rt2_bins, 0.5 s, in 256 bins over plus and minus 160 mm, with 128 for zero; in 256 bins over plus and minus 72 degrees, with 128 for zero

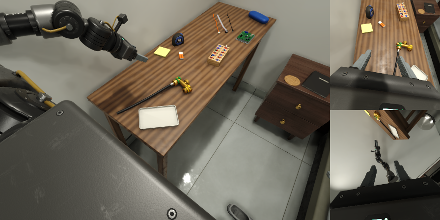R 466 -194 239, -7 99 -16, -59 -17 -79, 50. L 515 507 204, 72 -8 -69, -20 -97 -9, 75. Camera 107 45 645, 46 37 -81, 62 -78 0

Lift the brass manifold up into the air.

0 132 112 117 130 151 127 139 152 69 86 138 150 96 81
